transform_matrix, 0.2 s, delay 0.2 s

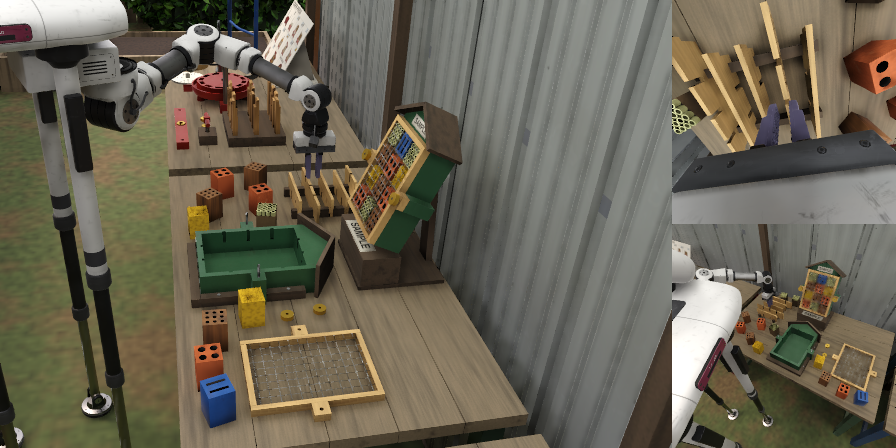R 742 -129 866, 0 -1 -100, -94 34 0, 16. Base. Camera -198 -1605 1730, 49 71 -51, 84 -54 6
matrix: -0.340 -0.940 -0.003 0.742 -0.940 0.340 -0.006 -0.129 0.007 0.001 -1.000 0.866; gripper: 0.016
base: 0.000 0.000 0.000

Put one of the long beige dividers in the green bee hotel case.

matrix: -0.339 -0.941 -0.001 0.740 -0.941 0.339 -0.004 -0.123 0.004 -0.001 -1.000 0.812
